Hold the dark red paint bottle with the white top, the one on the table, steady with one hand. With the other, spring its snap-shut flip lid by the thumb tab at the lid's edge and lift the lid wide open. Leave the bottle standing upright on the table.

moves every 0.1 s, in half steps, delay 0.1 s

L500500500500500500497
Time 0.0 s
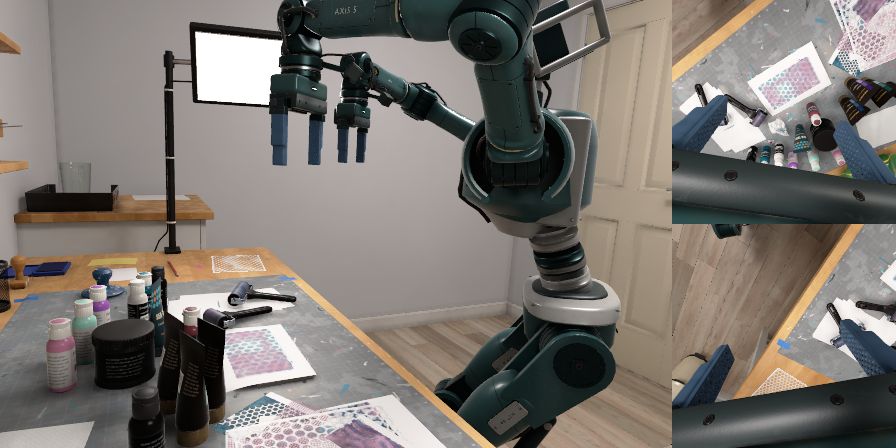C509 R509507517500600499460499408110e558463573 L484507430500600501461501408110e542461382

L495508495497510505500
L489520485496528511494
L481532476492548519500
L474544470488564528494
L473542472488564528500
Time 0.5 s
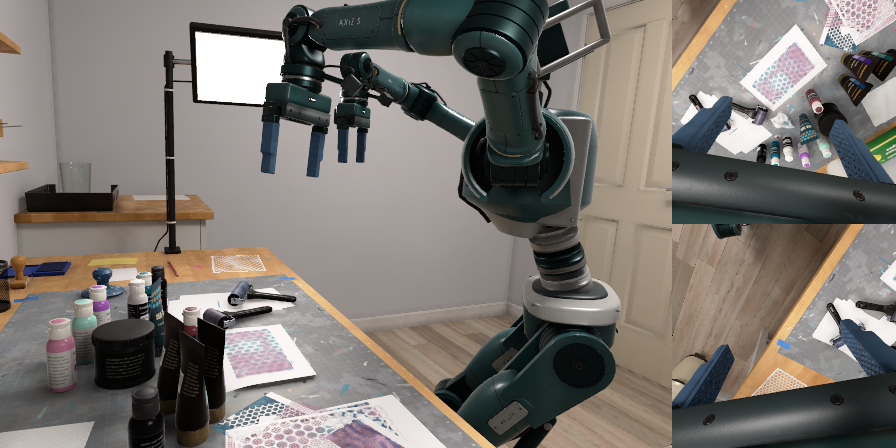C509 R509507517500600499460499408110e558463573 L481512426488599497439491422097e542466379

L480534478491552523500
L484528480492544519500
L483526482492540517494
L484526489492538517500e469664504
L485526493490536516500
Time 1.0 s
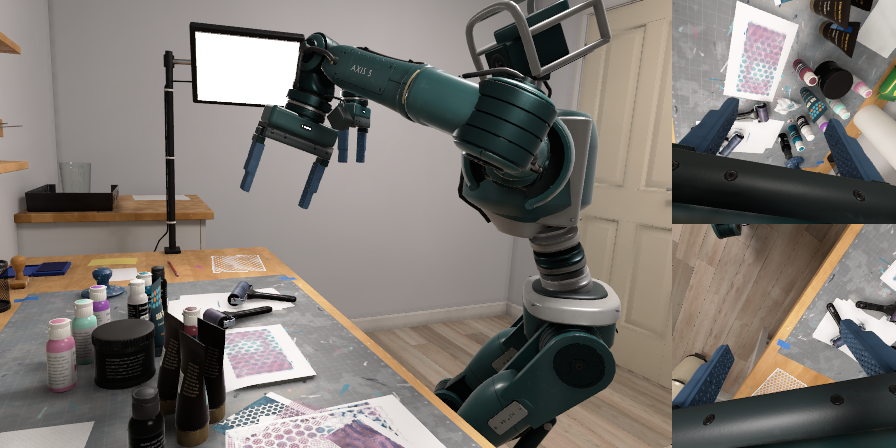C509 R509507517500600499460499408110e558463573 L475521421467594500414470459089e543492370

L488526487489534514500
L491524486489534514500
L486532487484542517494e520570510
L479544485475558523500e541560500
L478550487463568529495e553560499
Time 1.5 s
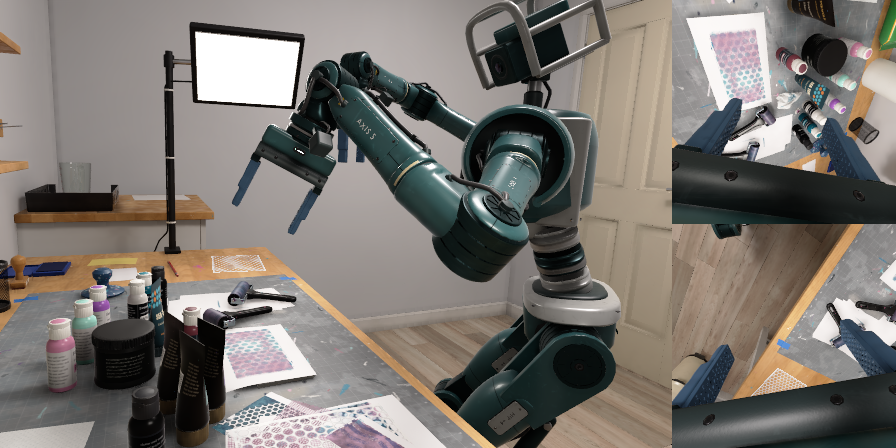C509 R509507517500600499460499408110e558463573 L471530417451587505413451504083e543526375

L481552492455568531500
L482552498448564532496
L485550503443558531500
L488546510441550531496
L489544516438544532500
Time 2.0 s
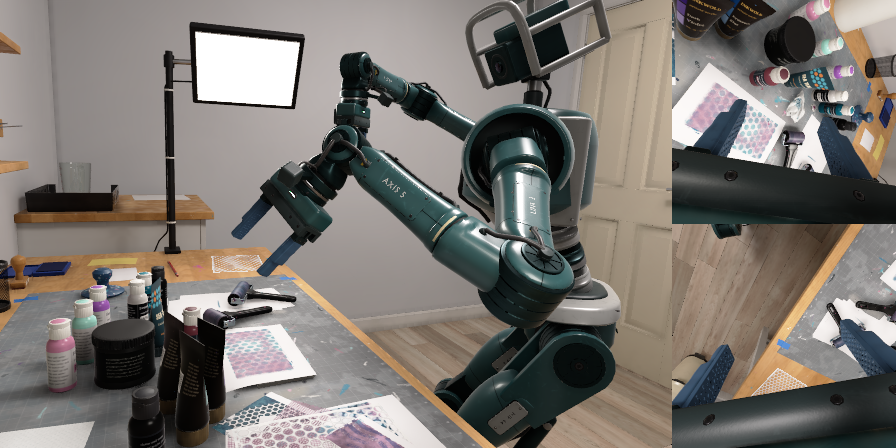C509 R509507517500600499460499408110e558463573 L467543416431573501446448567070e555536375

L488544518436540534497
L489544516436534534500
L486550509440520533500e518514504
L479560502446502534500e503542523
L476556495459488530500e496562540
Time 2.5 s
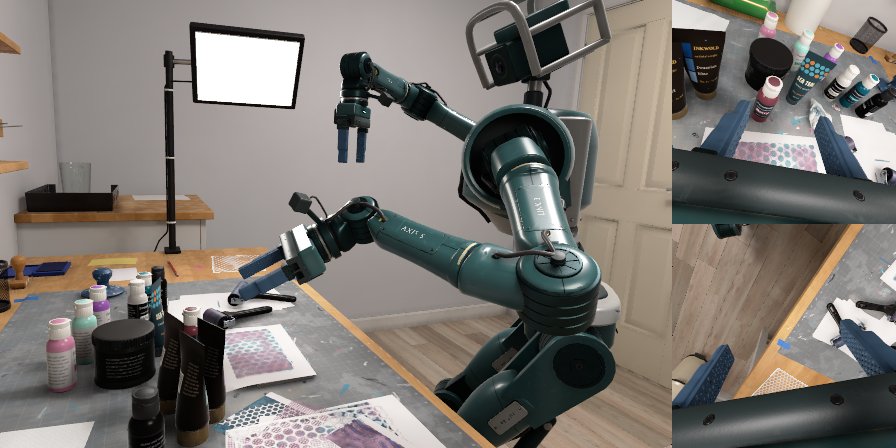C509 R509507517500600499460499408110e558463573 L463556420412546488480488597067e564538373

L479544492477480524500
L487528493491480514497
L495512497497490505497
L498502498500498502497
hold
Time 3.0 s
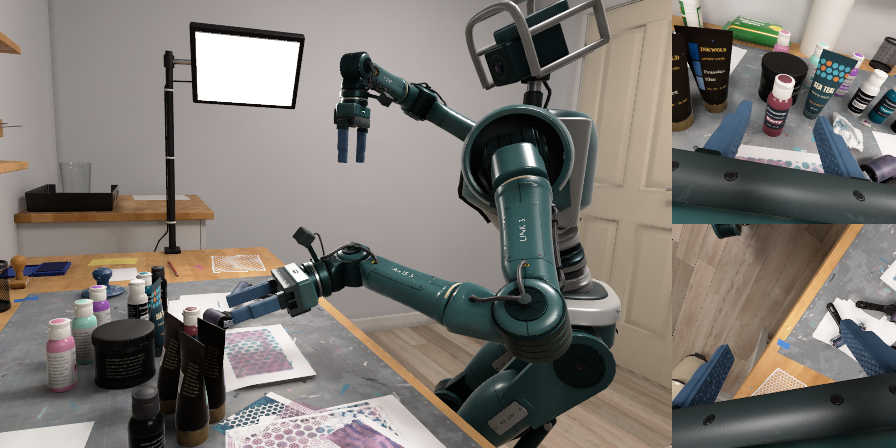C509 R509507517500600499460499408110e558463573 L459565419409529471469500595064e563551383

hold
L500500500
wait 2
L475528491
L451554480
L443556478
L447544481
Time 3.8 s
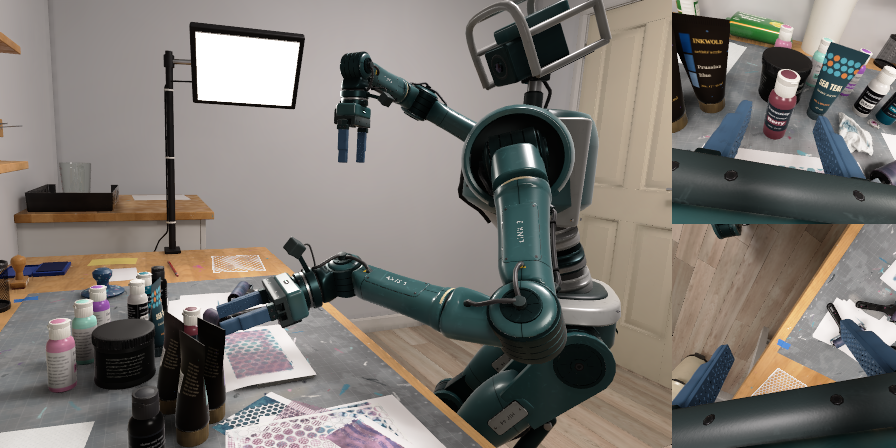C509 R509507517500600499460499408110e558463573 L454571417409529470469500595064e561552385

L452530484
L458518485
L475508491
L492502498
L500500500
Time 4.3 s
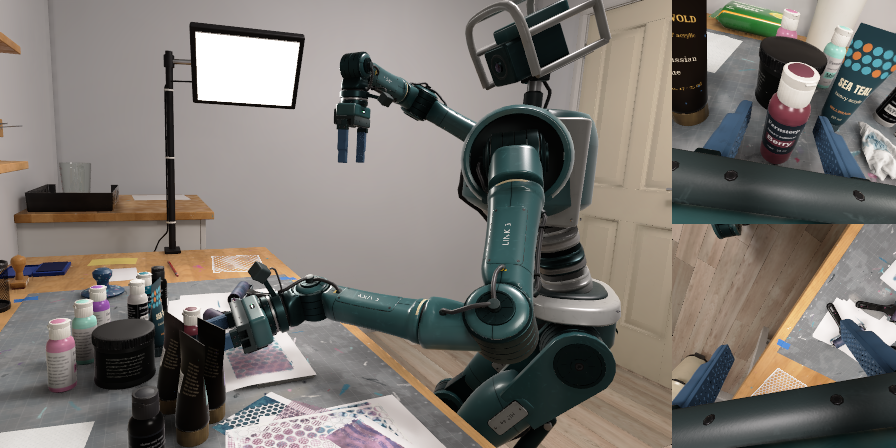C509 R509507517500600499460499408110e558463573 L443578413409529471469500595064e555554388

L500500500500500500460
L500500500500500500460
L500500500500500500460
L500500500500500500460
L500500500500500500460
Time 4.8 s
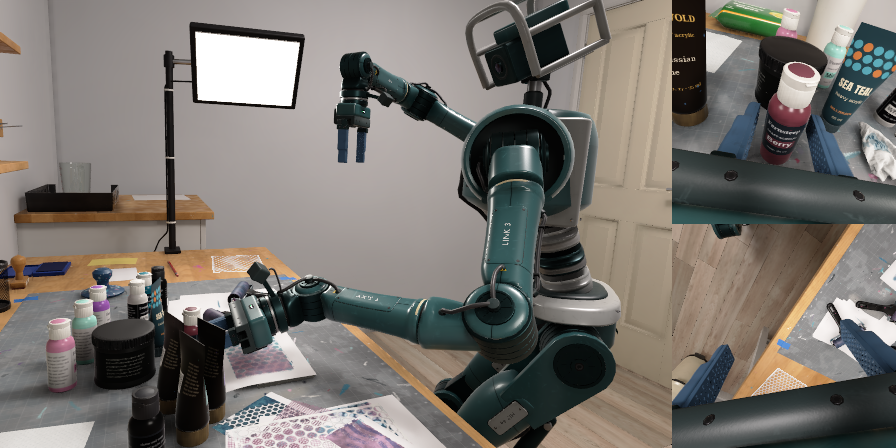C509 R509507517500600499460499408110e558463573 L443579413409529471469500595044e555554388

L500500500500500500465
hold
hold
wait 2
R497510487490514500495 L507480504
R490522471476528499487 L519460506
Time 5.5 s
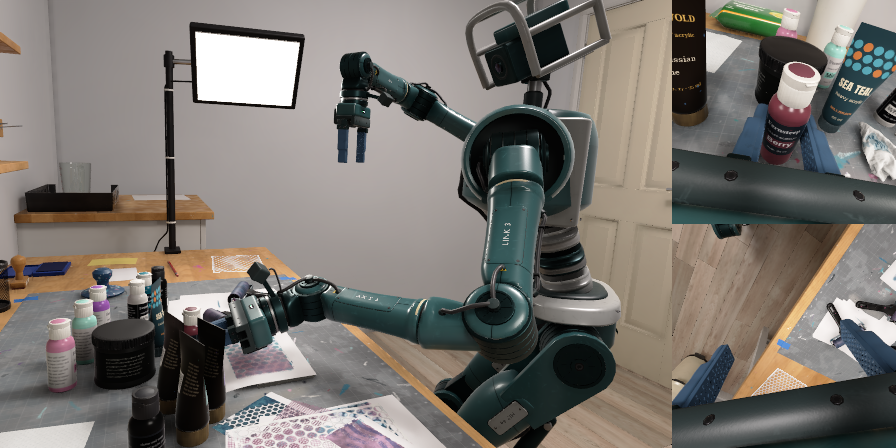C509 R509507516500600496457497410106e558464574 L443577413409529471469500595033e555554388

R484534458463542501500 L529438510
R480542447455552501493 L535426517500506500500
R479544443451558498500 L542430533500520500500
R477542442450558496492 L547444549500534500500e528446453
R477540442449556491500 L546462556498542500500
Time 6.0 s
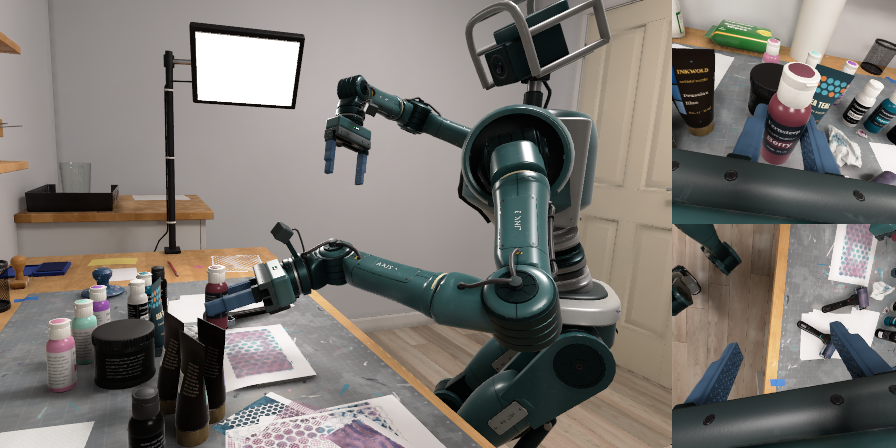C509 R504517503492593463424470442086e556473580 L452561419406529480479500598033e558546380

R477540444447554489494 L541476558500544500500
R477540444446552483500e501550525 L537484559500546500500
R478538447445548478494e498556518 L537486559500546500500
R478536447442544474500e495572513 L539486557500546500500
R480536449441542471496e494578507 L541486558500546500500
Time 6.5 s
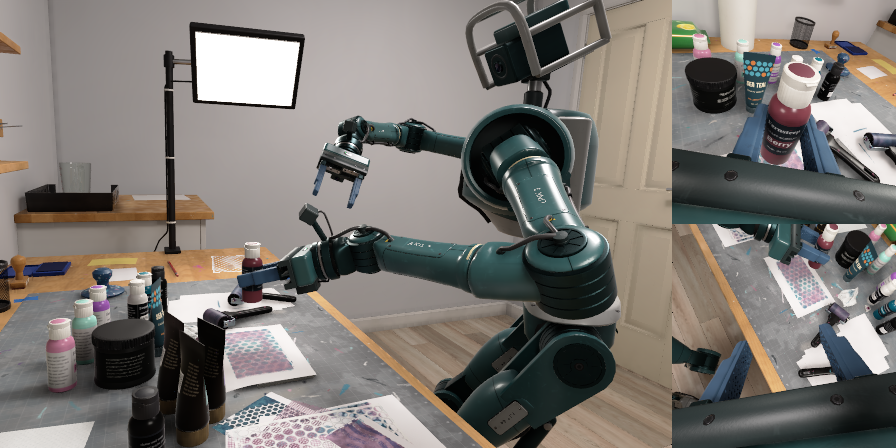C509 R498528488478567429404470501070e556487587 L464555434407530520521500598033e565531370

R480534451439538469500e496580501 L541488558500546500500
R478532450439536467495e497588493 L542488556500546500500
R474532448439534467500e498600481 L542488556500546502500
R473530443441530471500e497608465 L542488554500544500500
R470522439451522480500 L536490544500536500500
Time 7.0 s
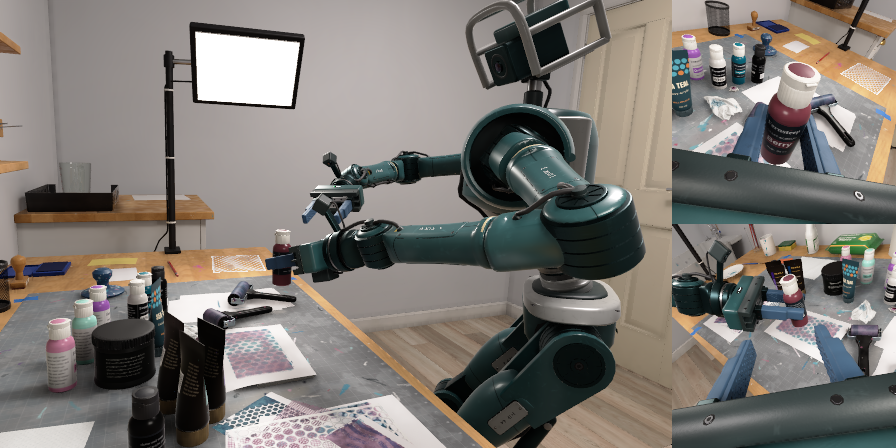C509 R491537473463526411411517541061e554516583 L476551451426529561564500577033e566516365

R469516434464512488500 L528492532500528500500
R475510444476506495500 L515496517500516500500
R482506459486502499500
R490502480
R497502493498500502500
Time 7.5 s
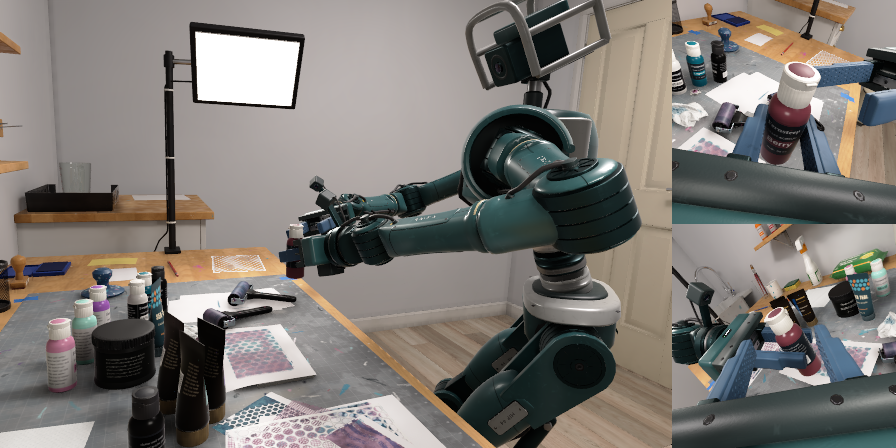C509 R485540460459509409415531542061e555535569 L480550456435530570573500568033e564512364

hold
hold
hold
hold
R491504496 L500498500
R482508490
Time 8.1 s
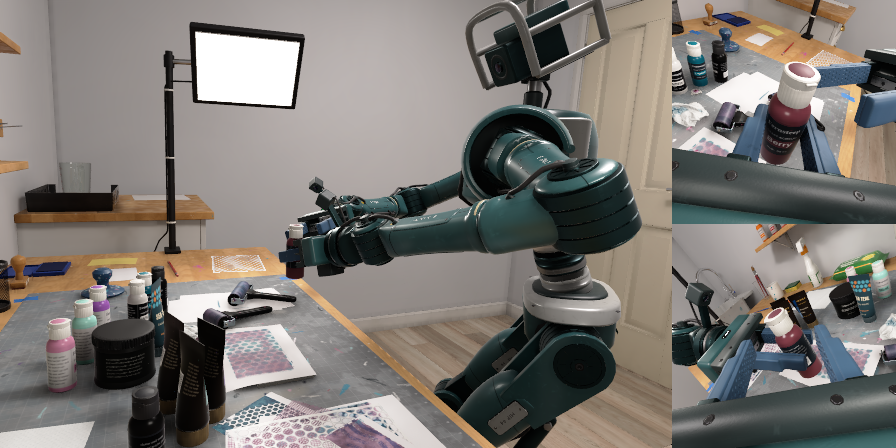C509 R485540460459509409414531542061e555536568 L480550456435530570573500568033e564512364

R480508479
R479506475
R481504474
R484502476
R489502485
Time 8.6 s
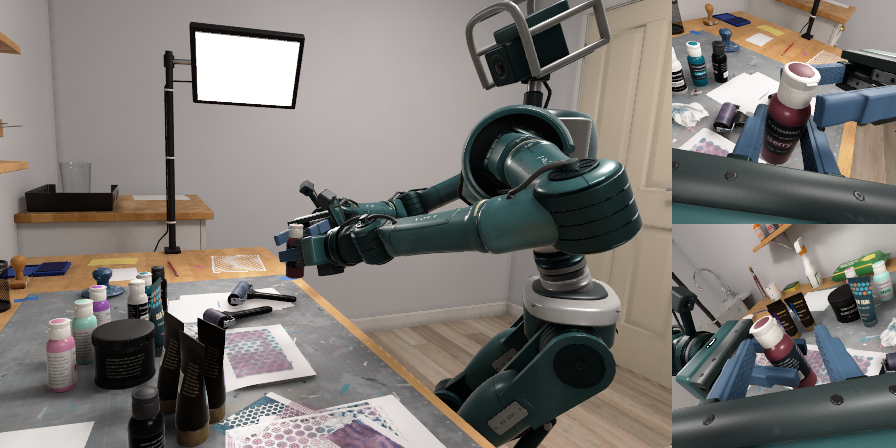C509 R479542454459509409414531541061e553538558 L480550456435530570573500568033e564512364

R491500494
R494498499
R496496501
R498494502
R498492502
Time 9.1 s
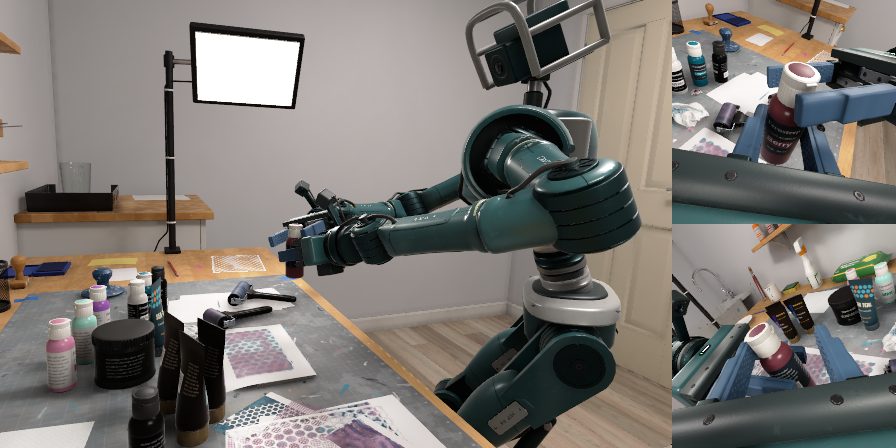C509 R478542453459509409414531541061e553537556 L480550456435530570573500568033e564512364

R498490500498502498500
R498488500497502495500
R498488502495502487500
R498492502490502478500
R493490505488502477500 L500500500
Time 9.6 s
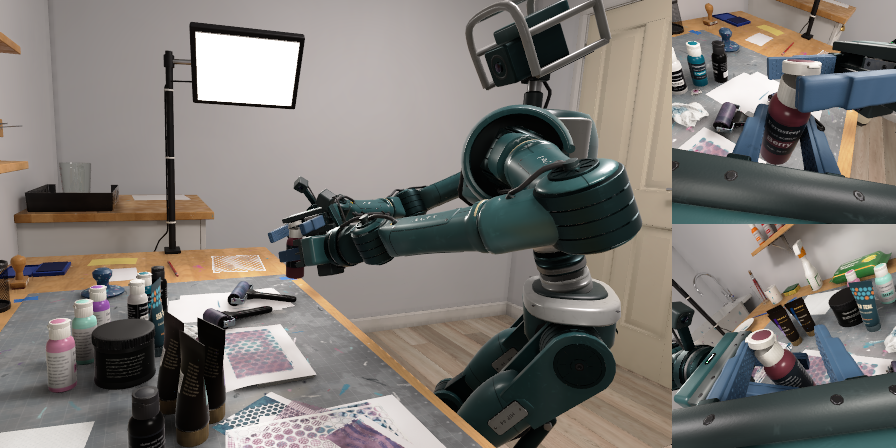C509 R477539453459509409416535542061e552535557 L480550456435530570573500568033e564512364

R489490506492502480500
R482490509493502484500
R480492510496500489500
R477496512497500495500
R475496511
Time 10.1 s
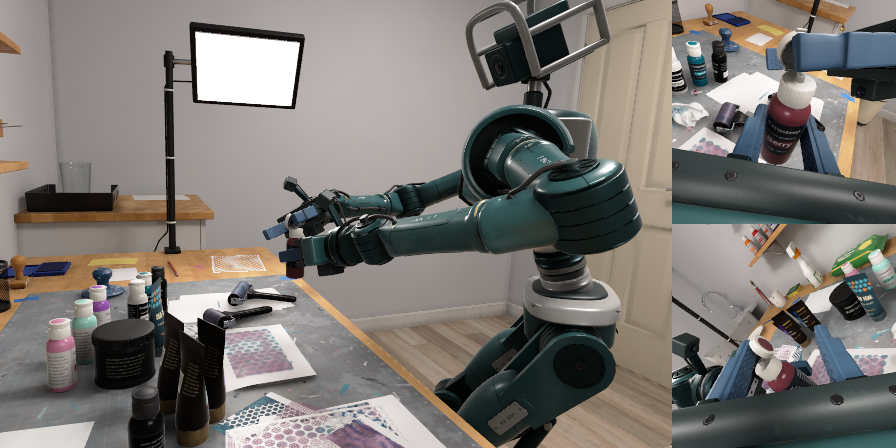C509 R473537455459509409424552539061e551533556 L480550456435530570573500568033e564512364

R478500510500500500500
R482500509
R487500505
R489500504
hold
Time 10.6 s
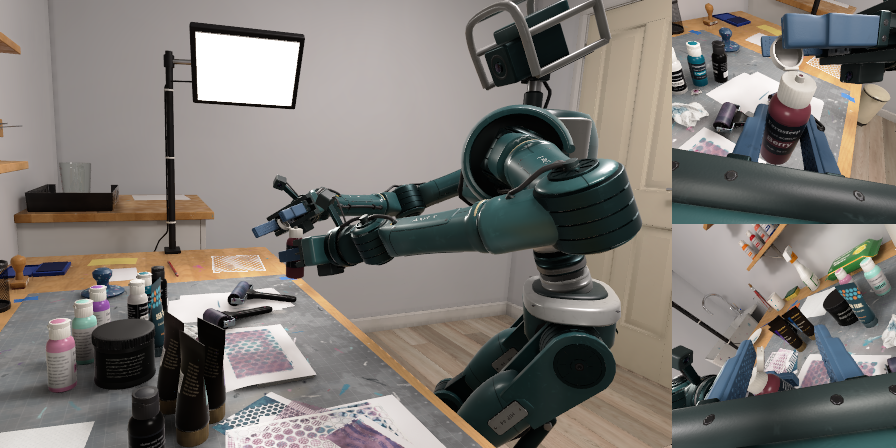C509 R468537457459509409425553539061e550533553 L480550456435530570573500568033e564512364

hold
R500500500
hold
R502498502
R511490517
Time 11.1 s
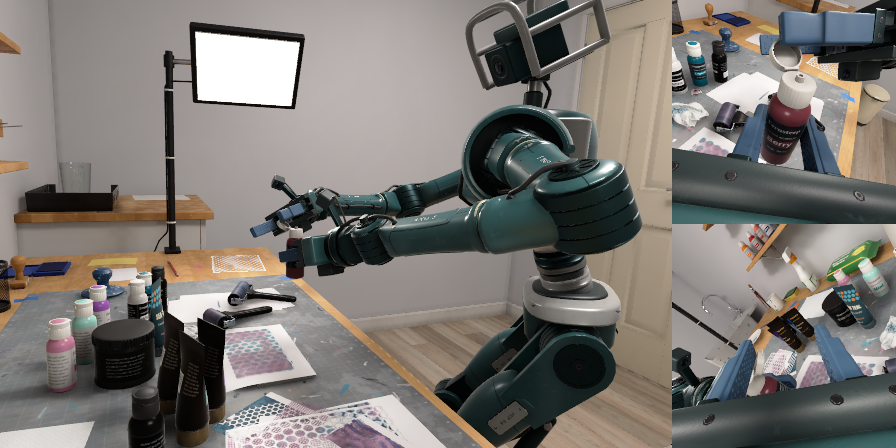C509 R467537458459509409425553539061e550533553 L480550456435530570573500568033e564512364

R521484535 L498500498500498500500
R531484557 L490502490500490500500
R538484571 L480504478500480500500
R543486578 L471508463500470500500e525550507
R542488574 L465510454500462500500e526560512
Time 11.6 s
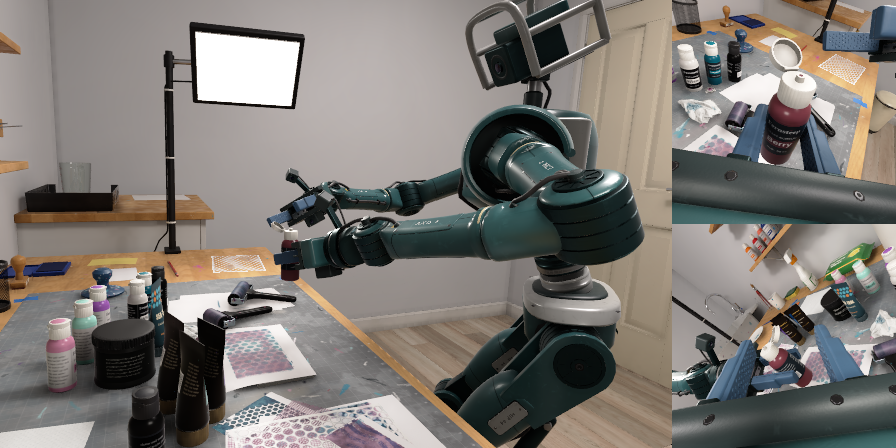C509 R475533471458509409425553539061e553532568 L477551452428530563566500575033e566515365

R527494546 L461512449500458500500
L460512449500458500500
L460512447500458500500
L462512447500458500500
L463510450500458500500e494560529
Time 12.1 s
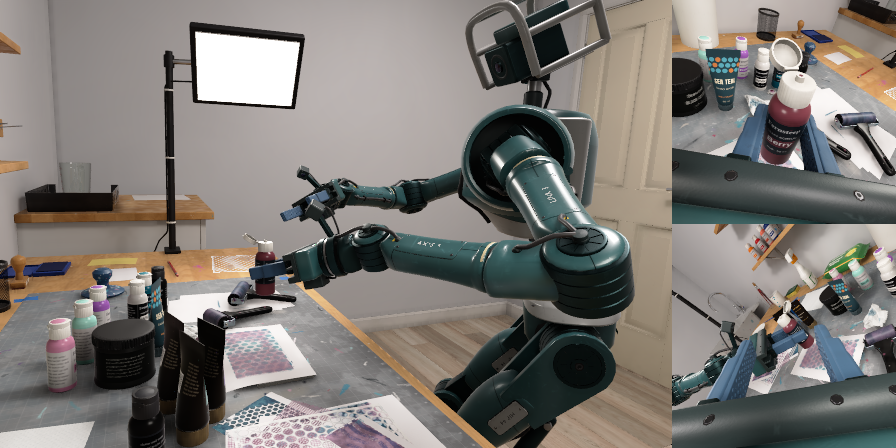C509 R479532479459509409425553539061e558531579 L466554438410530531532500595033e570531369

R500500500 L464510448500458502500e489560532
L464512448500458500500e483554533
L466512448500458500500e478550536
L464516446500458500500
L462524447500460500500
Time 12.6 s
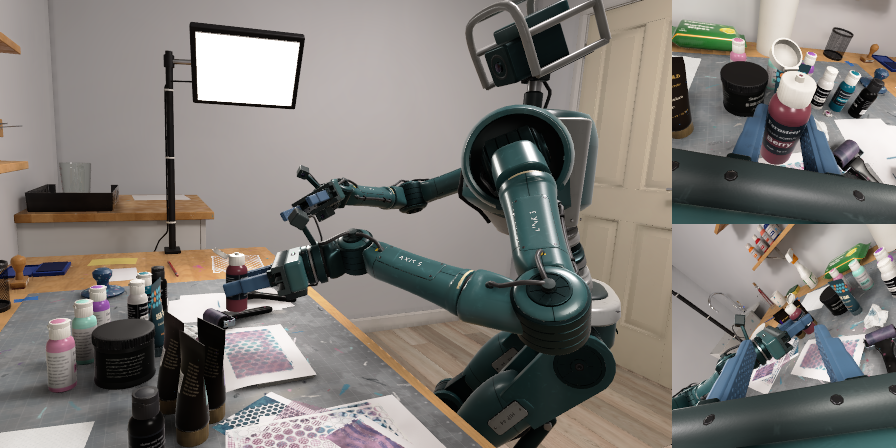C509 R479532479459508409425553539061e558531579 L456558424405529493492500600033e566546378

L459536453500466500500
L457550461500474500500
L461558473500486500500
L466560487
L477552493
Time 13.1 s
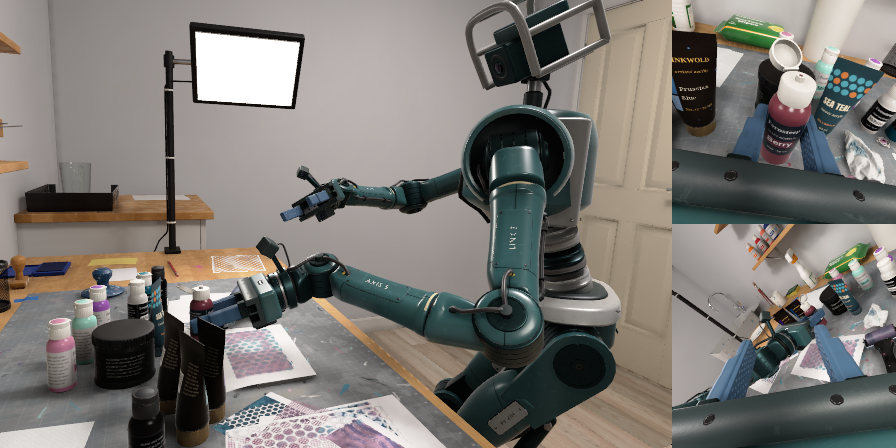C509 R479532479459509409425553539061e558531579 L445571413409530470469500595033e558556389

L489538496
L496524497
L498514500
L500508500
hold
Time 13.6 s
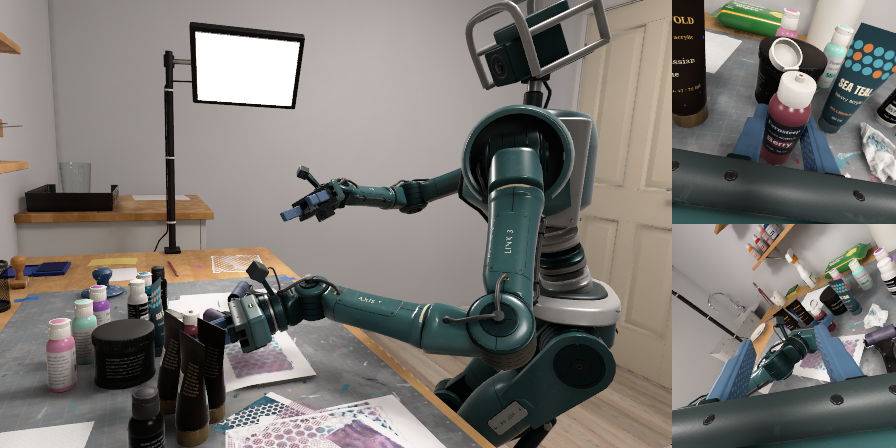C509 R479532479459508409425553539061e558531579 L442579412409530470469500595033e557559392

hold
hold
L500500500500500500529
hold
hold
hold
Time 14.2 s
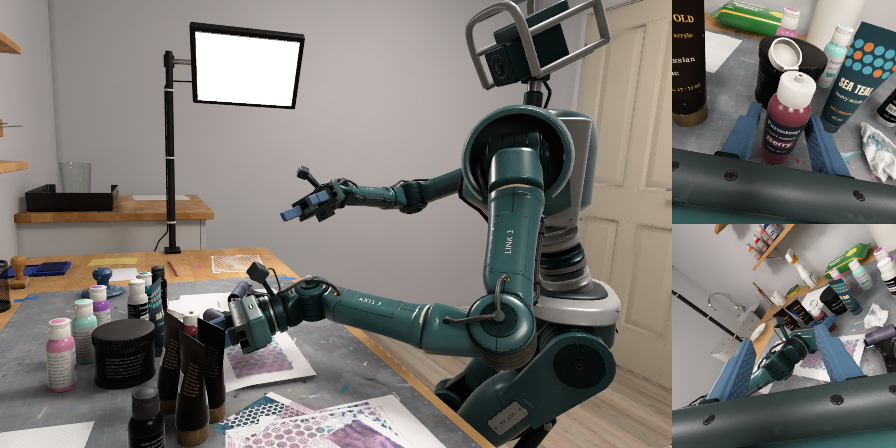C509 R479532479459508409425553539061e558531579 L442579413409529471469500595050e558559392

hold
L500500500
L505500503
L527492510
L552482517e536504493
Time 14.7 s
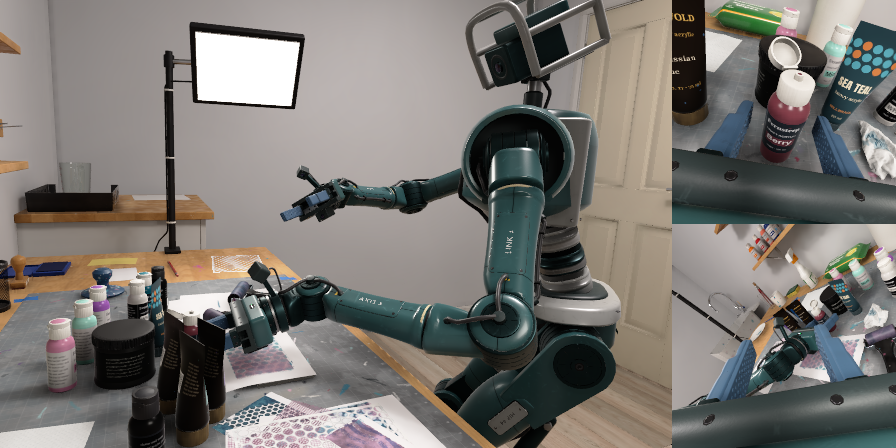C509 R479532479459508409425553539061e558531579 L445578414409530471469500595062e559559392

L565470520
L569462522
L571450523
L567446522
L542466513
